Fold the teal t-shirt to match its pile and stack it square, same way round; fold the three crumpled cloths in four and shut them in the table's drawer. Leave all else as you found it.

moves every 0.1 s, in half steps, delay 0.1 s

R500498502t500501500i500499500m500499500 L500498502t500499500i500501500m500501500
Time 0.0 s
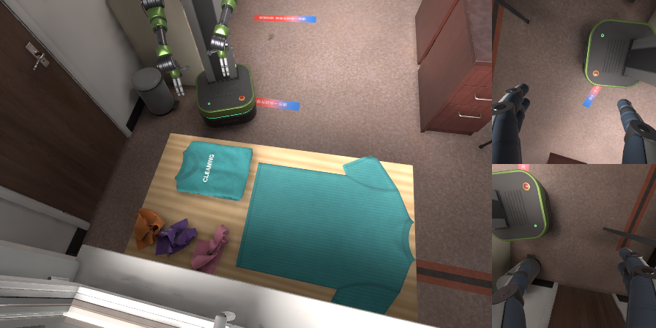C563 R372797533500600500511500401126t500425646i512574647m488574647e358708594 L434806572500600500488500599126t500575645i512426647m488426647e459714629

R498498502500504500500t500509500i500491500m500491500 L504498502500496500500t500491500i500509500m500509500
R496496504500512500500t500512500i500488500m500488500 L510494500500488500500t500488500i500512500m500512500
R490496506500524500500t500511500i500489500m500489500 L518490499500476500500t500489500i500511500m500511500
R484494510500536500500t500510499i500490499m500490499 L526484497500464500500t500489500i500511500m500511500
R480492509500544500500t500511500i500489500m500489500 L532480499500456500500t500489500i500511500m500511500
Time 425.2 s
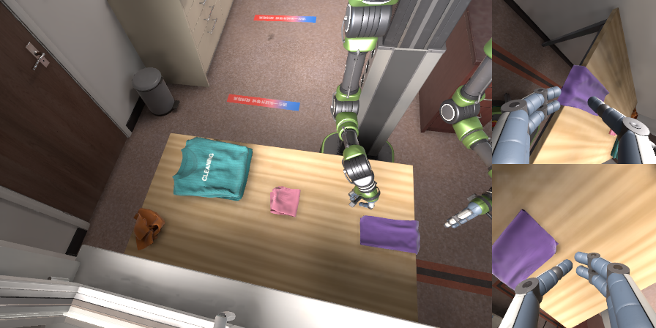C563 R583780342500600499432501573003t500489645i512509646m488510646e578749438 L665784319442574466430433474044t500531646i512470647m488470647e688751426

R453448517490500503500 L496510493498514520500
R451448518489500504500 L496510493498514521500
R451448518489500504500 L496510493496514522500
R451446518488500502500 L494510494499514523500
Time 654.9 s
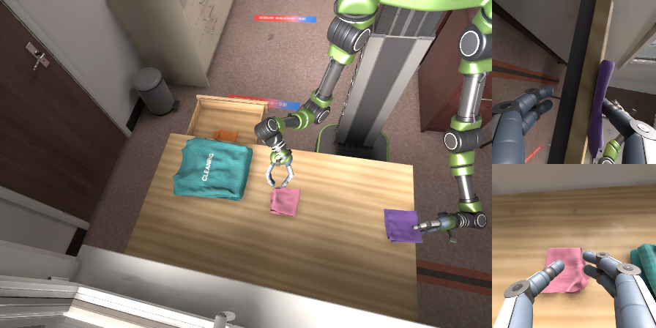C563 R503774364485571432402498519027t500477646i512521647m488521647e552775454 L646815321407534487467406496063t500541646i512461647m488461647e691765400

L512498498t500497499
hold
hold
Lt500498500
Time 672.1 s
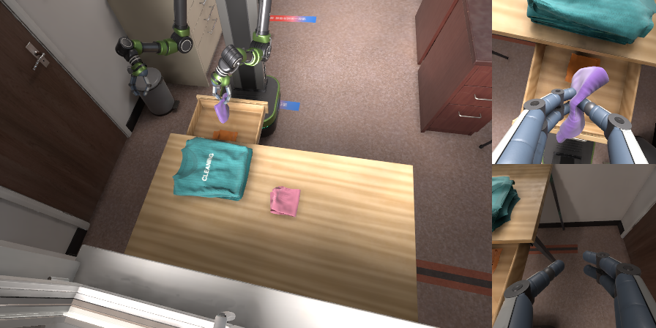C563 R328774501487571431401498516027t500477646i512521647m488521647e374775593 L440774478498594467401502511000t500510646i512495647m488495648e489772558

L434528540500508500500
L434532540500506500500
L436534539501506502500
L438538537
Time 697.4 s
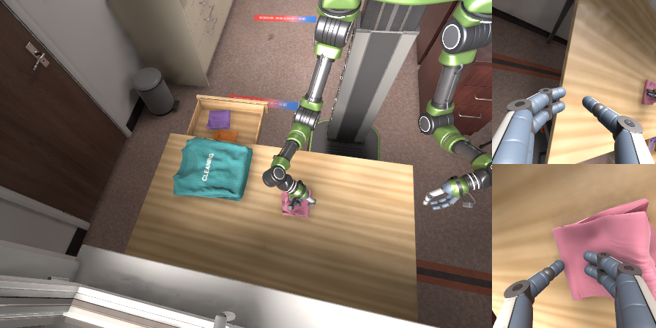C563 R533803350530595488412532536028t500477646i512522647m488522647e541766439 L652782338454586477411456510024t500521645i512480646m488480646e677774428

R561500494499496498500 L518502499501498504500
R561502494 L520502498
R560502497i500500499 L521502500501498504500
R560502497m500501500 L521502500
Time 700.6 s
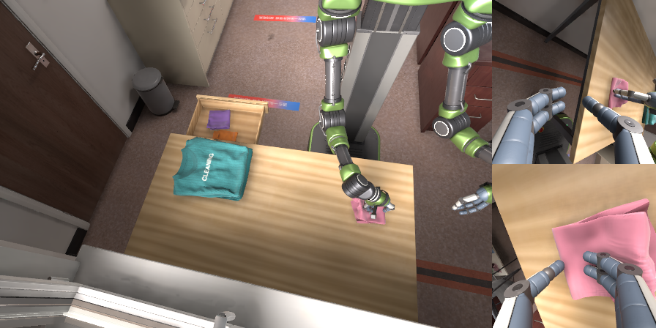C563 R610803340531595491409532527027t500477646i512522646m488521646e568767435 L678787334441578478420441505024t500521645i512480646m488480646e689770422

R555498496500496500500 L520502498501500504500
R557498493 L518502499501500504500
R557498493500496500500 L520502498501500504500
R557498495 L520502498
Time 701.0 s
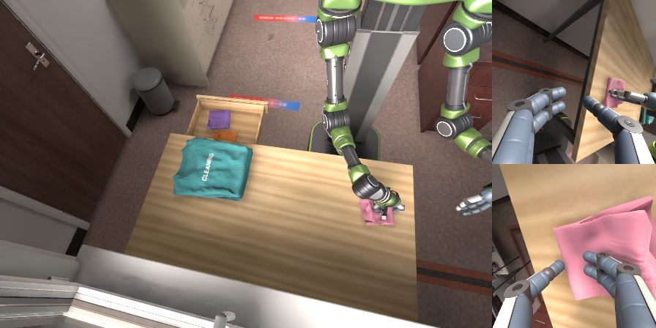C563 R619803339531595492409533526027t500477646i512522647m488521646e571766433 L682788333439577478421439504024t500521645i512480646m488480646e691769421

R557498495 L518502497499498504500
R557498495499498498500 L518502497
R555498494 L518502499499498504500
R551498495 L518502499
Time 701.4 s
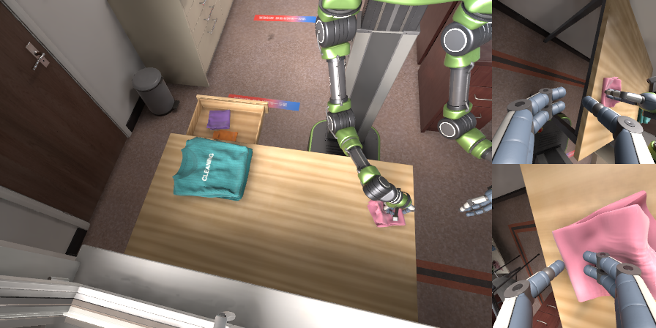C563 R629803338532595492409533525027t500477646i512522647m488521646e575764431 L685788332438575478423437504024t500521645i512480646m488480646e692768420

R543498496500498500500 L515502500501500504500
R529498500 L510500499
hold
R505498503
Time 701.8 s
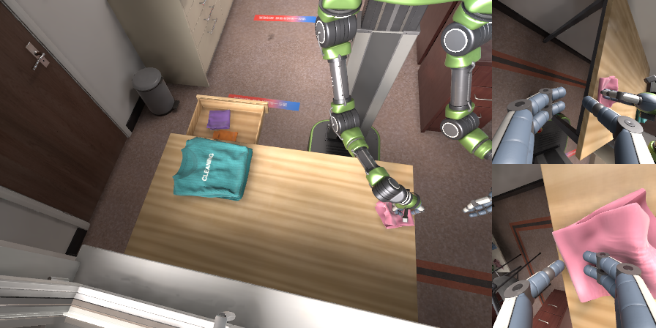C563 R637803337532595492408533523027t500477646i512522647m488521646e578761428 L688789332436574478424435503024t500521645i512480646m488480646e694767418

hold
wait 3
R497500503 L497496503
R495500504 L495496504
hold
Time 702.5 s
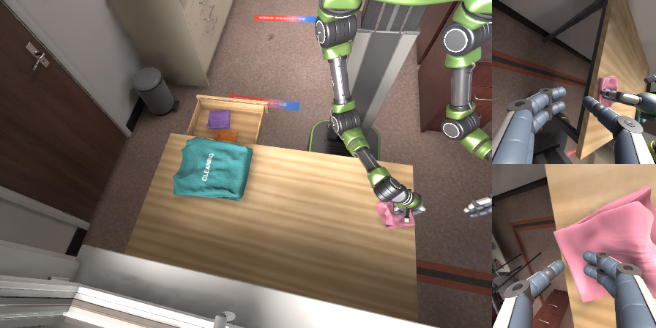C563 R638803337532594492408533523027t500477646i512522647m488521646e579761428 L689789332436574478424435503024t500521645i512480646m488480646e694767418

R496498501
hold
hold
R499498502
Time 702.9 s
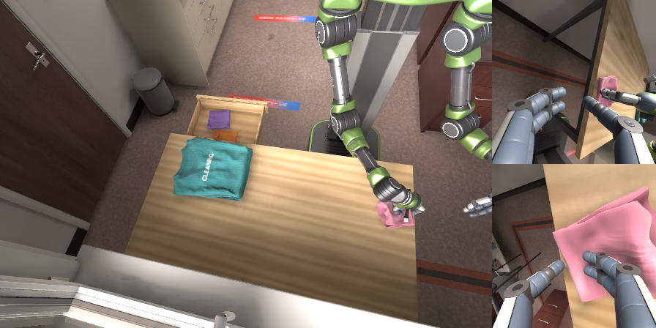C563 R637803337532594492408533523027t500477646i512521647m488521646e579761428 L688789332436574478424435503024t500521645i512480646m488480646e694767418

R501498502
R504498501
R512498498498502501500
R518498499498504501500
R524500497500506500500
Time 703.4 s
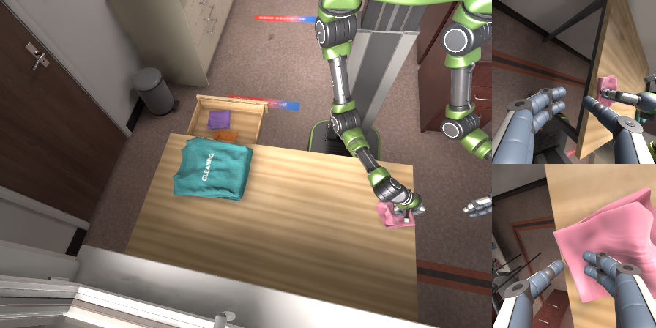C563 R638803336532594492408533524027t500477646i512521647m488521646e579761428 L688789332436574478424435503024t500521645i512480646m488480646e694767418

R526500496500508500500
R525500494
R526498496498506501500
R526498496499506498500
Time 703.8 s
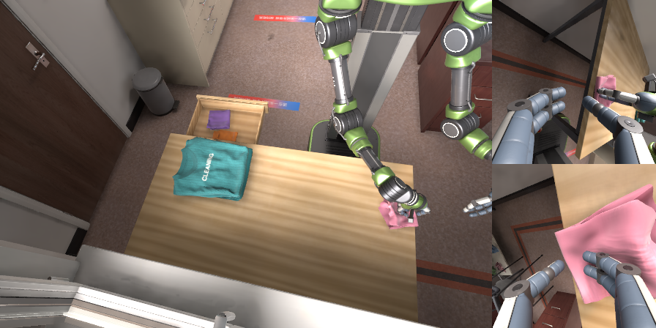C563 R642803336531595491409532527027t500477646i512521647m488521646e581760427 L688789332436574478424435503024t500521645i512480646m488480646e694767418

R526500496499506498500
R524500495500506500500
R520500496i500501500
R514500498500504500500
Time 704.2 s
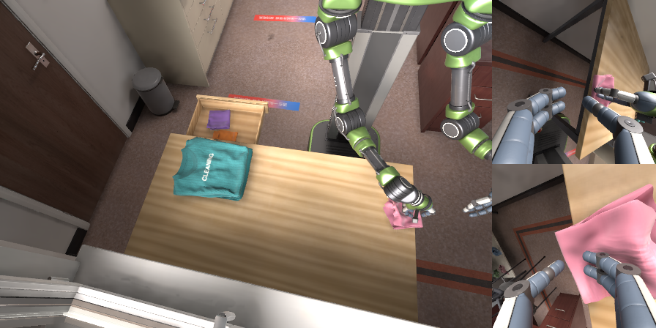C563 R646803334531594490410533530027t500477646i512521647m488521646e583759427 L688789332436574478424435503024t500521645i512480646m488480646e694767418

Rm500500501
Ri500501500
hold
hold
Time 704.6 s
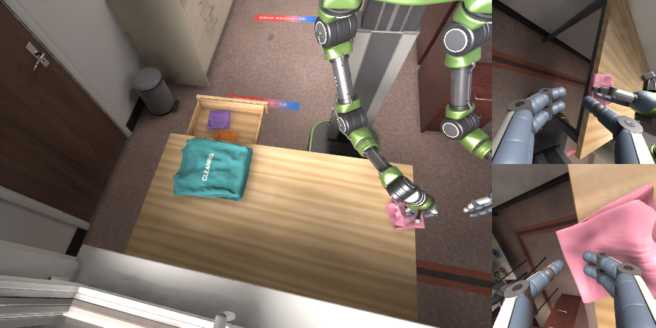C563 R648803334531595489411533531027t500477646i512521646m488521647e584758426 L688789332436574478424435503024t500521645i512480646m488480646e694767418

R499492502498500501500i500501500m500501500
R499486502
R499474502
R499464502
R499456502
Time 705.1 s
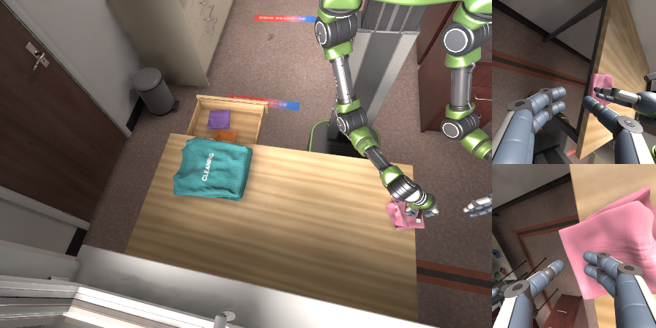C563 R648801334530595489411532531027t500477646i512522646m488522647e584759426 L688789332436574478424435503024t500521645i512480646m488480646e694767418

R499456502i500499500 L499498502
R499468502
hold
hold
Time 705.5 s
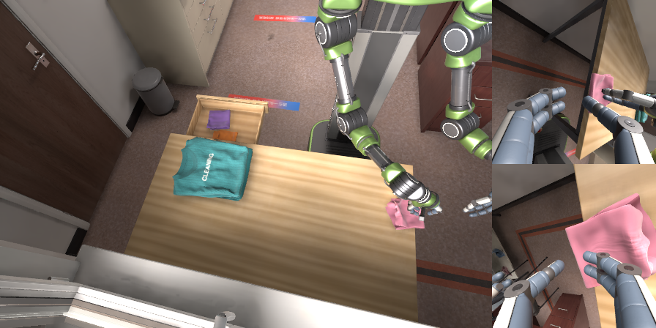C563 R648795334530595489411532531027t500477646i512521646m488522647e584758426 L688789332436574478424435503024t500521645i512480646m488480646e694767418

R498496501
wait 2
R499498502
R497498503 Lt500505500i500495500m500495500
R486494508498500501500 L495502504501500504500t500513500i500487500m500487500
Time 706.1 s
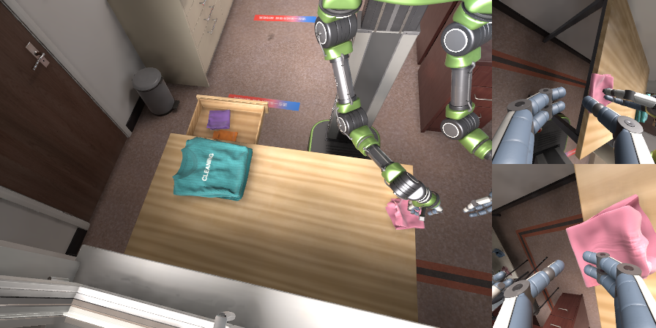C563 R648794334530595489411532531027t500477646i512521646m488522647e584758426 L688789332436574478424435503025t500521645i512479646m488480646e694767418

R471488513494502502500 L491506505502500508500t500518500i500482500m500482500
R449480519490502503500 L483514507502500514500
R433474527489504505500 L478518509504500520500
R424470531487504506500 L474522512505502524500
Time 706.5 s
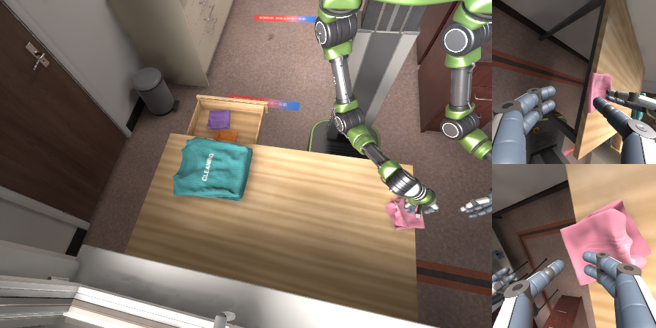C563 R643793336529594485411533531027t500477646i512521646m488522647e582761428 L687790332433571479427431503058t500538645i512463646m488463646e694767419

R418470533485504507500 L474524512506502525500
R418472533485504507500 L476524509505502524500
R417472531487504506500 L476524509505502524500
R417474531487504506500 L476524509504500522500
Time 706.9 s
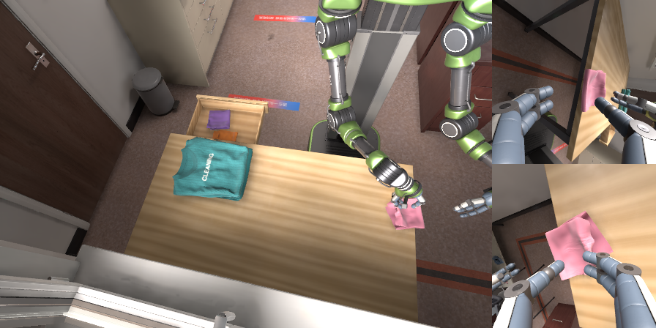C563 R630788340526594477410532530027t500477646i512521646m488522647e577767437 L682794334423561482438422501061t500540645i512461646m488461646e694767419

R416476532489504505500 L474522512504500522500
R414482534489502505500 L474522512503500518500
R414484534489504503500 L476520511503502516500
R414488534486502502500 L476520509503502511500
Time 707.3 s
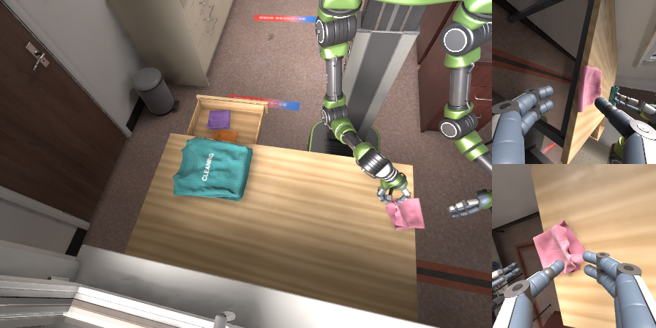C563 R616784345522593470410531530027t500477646i512521646m488522647e571771444 L678798335416552484447415499061t500540645i512461646m488461646e693768419

R414488534485504500500 L476520509503500510500
R414490534487502500500 L476520511503500510500
R414492534488504502500 L476520511503500510500
R414492532488504502500 L476520511501500510500
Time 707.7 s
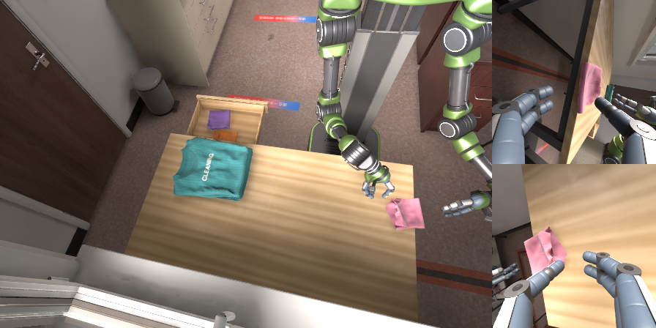C563 R602782350522590462410534529027t500477646i512521646m488522647e566775453 L674802337413547485453412498061t500540645i512461646m488461646e692768419

R414492532488504502500 L476520509500500508500
R414492534488502502500 L476520511502500508500
R414492534487502500500 L478518511502502508500
R414494534487502500500 L476518511503502510500
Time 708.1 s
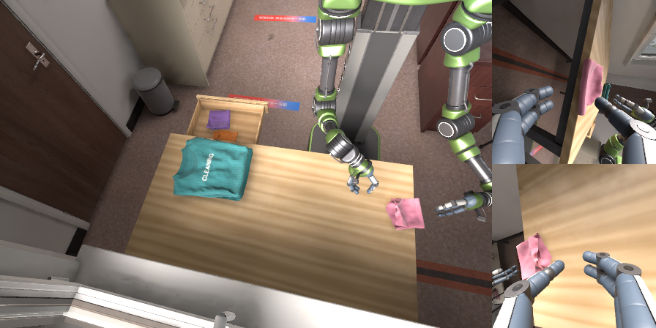C563 R588781356520587456411535528027t500477646i512521646m488522647e563777461 L670805338411542486458409497061t500540645i512461646m488461646e691768419

R414494534487504500500 L476518511501500510500
R414492532488504502500 L476520511501500510500
R416492532490504501500 L478520511502500508500
R427492528490502501500 L480516508502500508500
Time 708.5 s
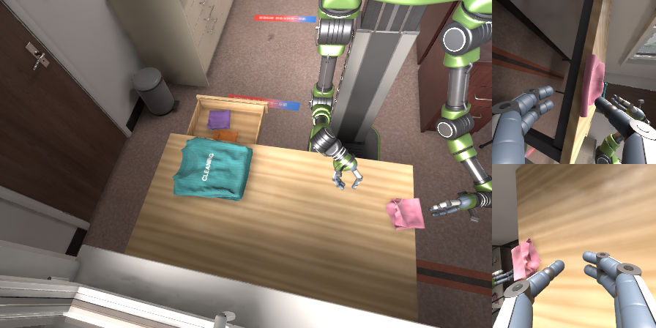C563 R573780361520584449411537527027t500477646i512521646m488522647e561778469 L667809340408537486463407496061t500540645i512461646m488461646e690768419

R442496524 L485510507
R465498515 L491506505
R484500509498502501500
R495498504
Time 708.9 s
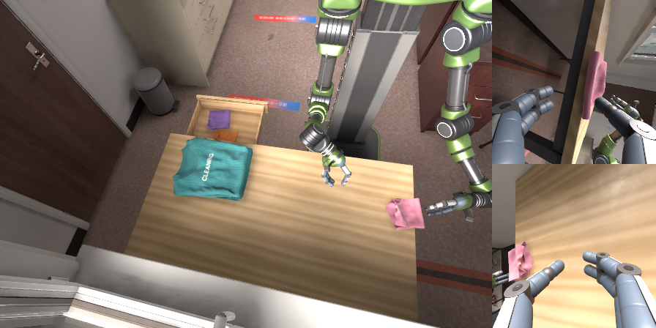C563 R564779364519582446411538526027t500477646i512521646m488522647e560779473 L664811341407535487466406495061t500540645i512461646m488461646e690768418

hold
L499498502
hold
L496498501
L492496500
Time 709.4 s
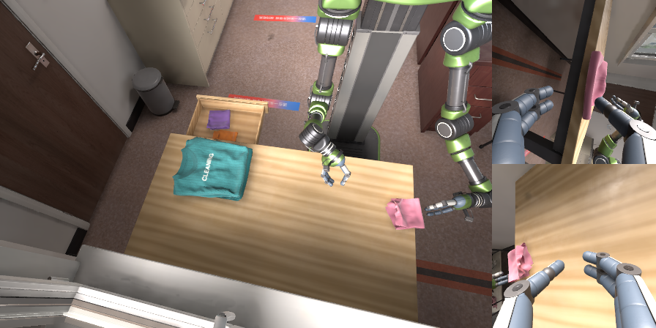C563 R564779364519582445412538527027t500477646i512521646m488522647e560779473 L664811341407535487466406495061t500540645i512461646m488461646e690768419

L485494498
L478492496500502500500
L473492494
L471492494
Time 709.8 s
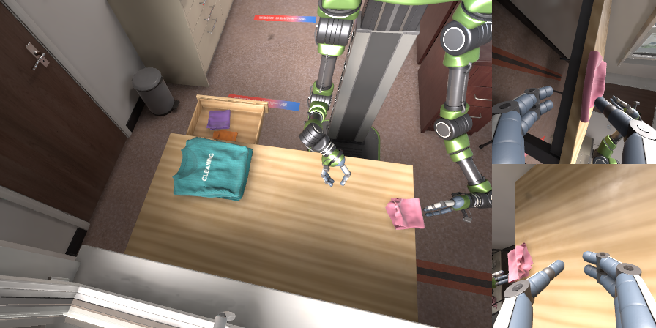C563 R564779364519582445412538527027t500477646i512521646m488522647e560779473 L662810340407535487465406495061t500540645i512461646m488461646e689769419

L470492492
L471492494499500502500
L470490492
L473490494
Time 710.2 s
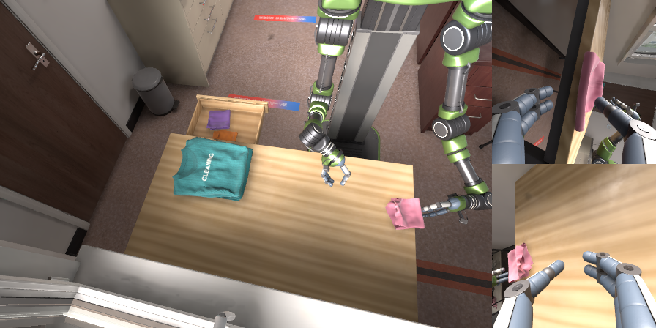C563 R564779364519582445412538527027t500477646i512521646m488522647e560779473 L657809338407534488466406495061t500540645i512461646m488461646e687769419

L470490492
L471492494
L473488494
L478482496
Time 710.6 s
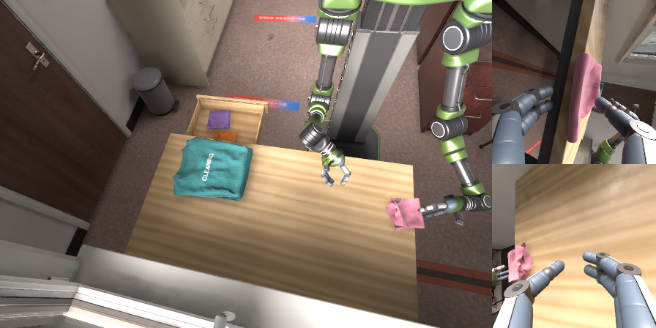C563 R564779364519582445412538527027t500477646i512521646m488522647e560779473 L652808337407534488466406496061t500540645i512461646m488461646e685769419

L482476497
L487472500
L492474502
L497476503
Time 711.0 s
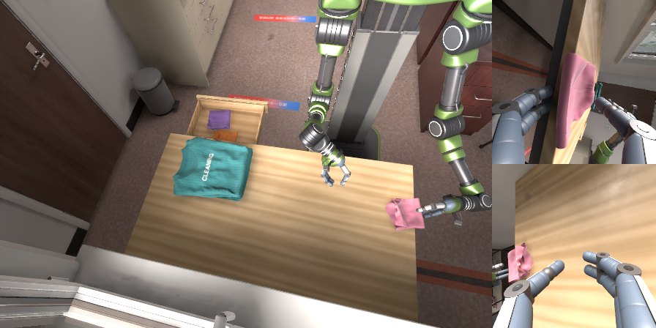C563 R564779364519582445412538527027t500477646i512521646m488522647e560779473 L650804336407534487466406496061t500540645i512461646m488461646e683770420

L499482502
hold
hold
hold
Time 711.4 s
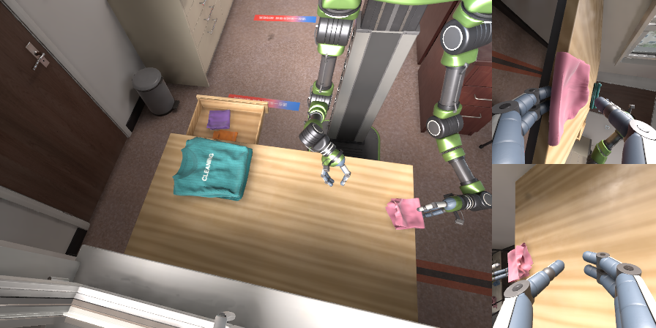C563 R564779364519582445412538527027t500477646i512521646m488522647e560779473 L649802336407534487466406496061t500540645i512461646m488461646e683771422

L501502502t500496500i500504500m500504500
L501504502t500495500i500505500m500505500
L502506501t500495500
L502506501t500495500i500505500m500505500
L504506501t500495500i500505500m500505500
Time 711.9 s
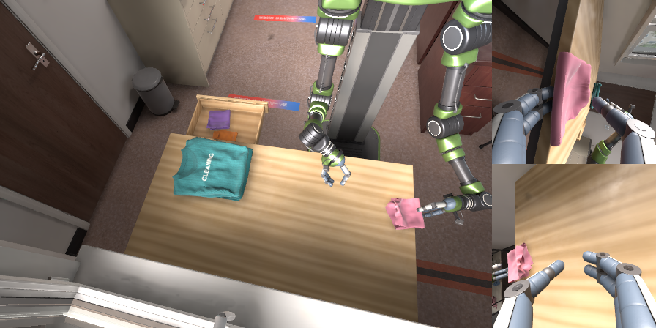C563 R564779364519582445412538527027t500477646i512521646m488522647e560779473 L650803336407534488467406496053t500535645i512465646m488466646e683771422

L504506501t500495500i500505500m500505500
L504506501t500495500i500505500m500505500
L502504501t500495500i500505500m500505500
L503504503t500495500i500505500m500505500
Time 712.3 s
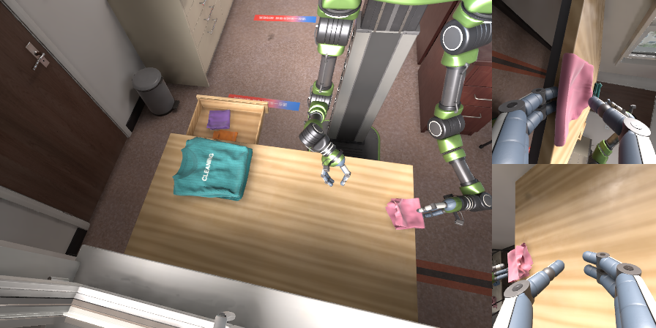C563 R564779364519582445412538527027t500477646i512521646m488522647e560779473 L650804336407534487467406496041t500529645i512471646m488471646e683770421

L503506503t500495500i500505500m500505500
L505506503t500495500i500505500m500505500
L504506501t500495500i500504500m500504500
L502506501t500495500i500505500m500505500
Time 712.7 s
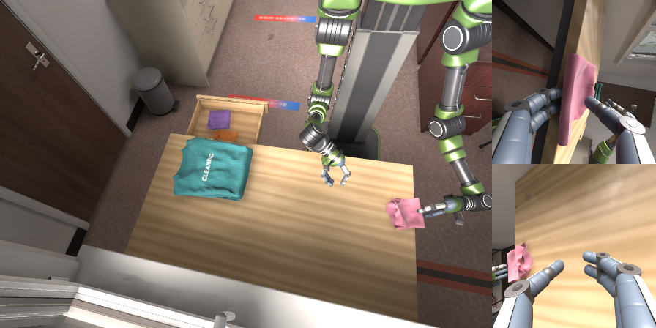C563 R564779364519582445412538527027t500477646i512521646m488522647e560779473 L651805336407534487467406496029t500523645i512477646m488477646e684770420

L502506501t500495500i500504500m500504500
L503506503t500495500i500504500m500504500
L503506503t500495500i500504500m500504500
L503506503t500495500i500504500m500504500
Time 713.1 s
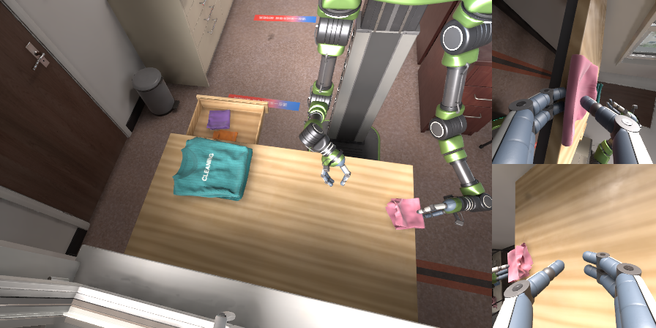C563 R564779364519582445412538527027t500477646i512521646m488522647e560779473 L652806336407534487467406496018t500517645i512481646m488482646e684770419

L502506501t500495500i500504500m500504500
L504506501t500495500i500505500m500504500
Lt500495500i500505500m500505500
L502502501t500495500i500505500
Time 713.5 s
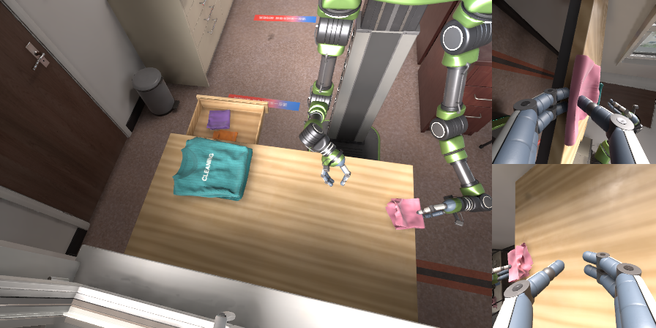C563 R564779364519582445412538527027t500477646i512521646m488522647e560779473 L652808336407534487467406496008t500511645i512486646m488486646e685769419

Lt500495500i500505500m500505500
Lt500495500i500505500m500505500
Lt500494500i500505500m500505500
Lt500498499i500507499m500506499
Li500508499m500507499
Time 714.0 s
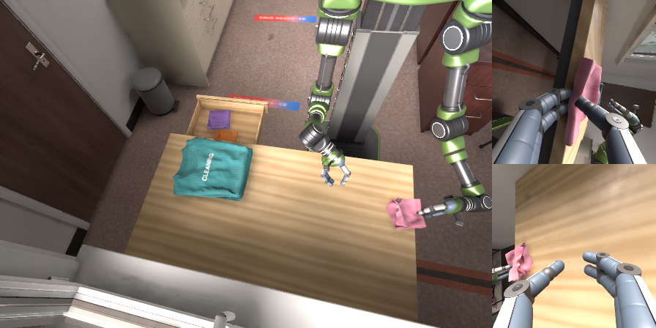C563 R564779364519582445412538527027t500477646i512521646m488522647e560779473 L652808336407534487466406496001t500508647i512489648m488490647e685769418

Li500509499m500508499
Li500509499m500507499
Lt500494498i500506497m500504498
Lt500487495i500510495m500509496
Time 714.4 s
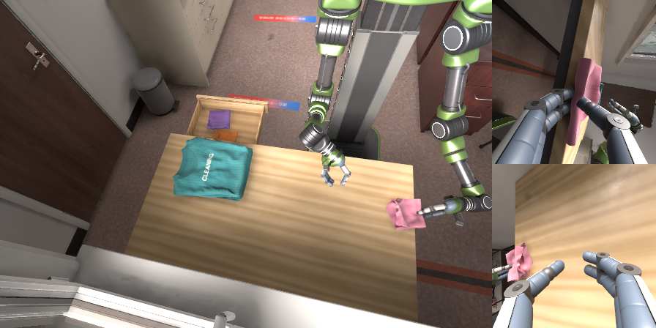C563 R564779364519582445412538527027t500477646i512521646m488522647e560779473 L652808336407534487466406496000t500510647i512493649m488494648e685769418

Lt500481491i500514492m500513493
Lt500480490i500515492m500514493
Lt500482491
hold
L499494502501500498500i500515493
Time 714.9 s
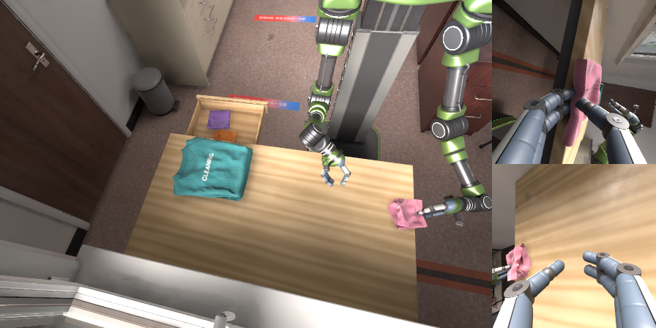C563 R564779364519582445412538527027t500477646i512521646m488522647e560779473 L652808336407534487466406496000t500508646i512494648m488495647e685769418

L499488502500500492500
L496478501497500484500
L494466502495500476500
L490458503494500473500
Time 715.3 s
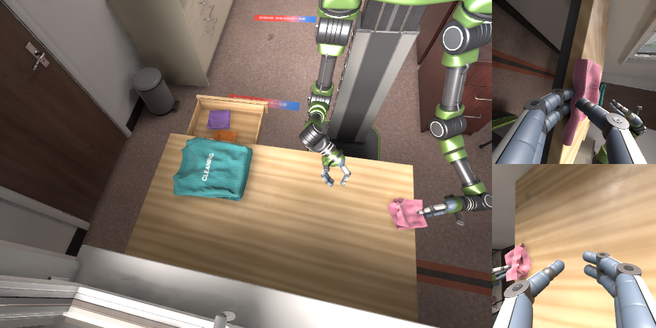C563 R564779364519582445412538527027t500477646i512521646m488522647e560779473 L652806336409539487461408496000t500508646i512494648m488495647e684770420

R500500500 L487452504493500471500
R499502498499498498500 L484454503493502471500
R499504498501498496500 L482456501495504470500
R498504499500498494500 L478462503497506470500
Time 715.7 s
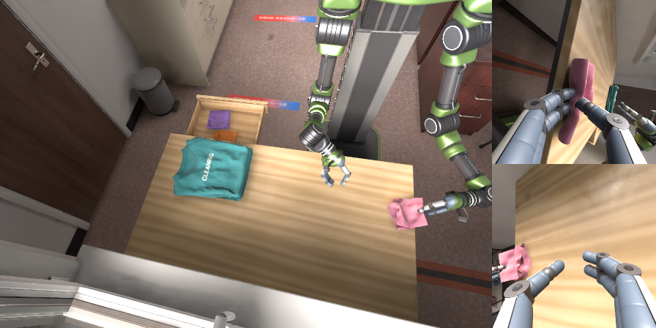C563 R564779364519581445412539526027t500477646i512521646m488522647e560779473 L650799337416553486446416500000t500508646i512494648m488495647e681773426

R498506499500498492500 L476462503497506470500
R497506497500498492500 L474462504497508470500
R499506496500496492500 L472460504497508470500
R497506497500496492500 L470460503497508470500
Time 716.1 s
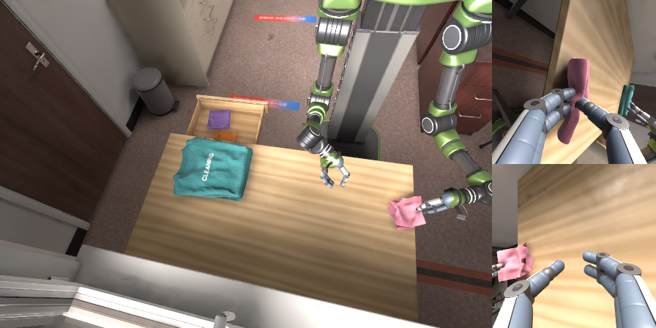C563 R564780363523581446413542525027t500477646i512521646m488522647e560779473 L647794337427567488432427503000t500508646i512494648m488495647e679773427

R497506497500496492500 L470460503497508470500
R497506497500498492500 L470460503497508470500
R499506496502498493500 L468458503497508470500
R501506496502498493500 L466458504497508470500
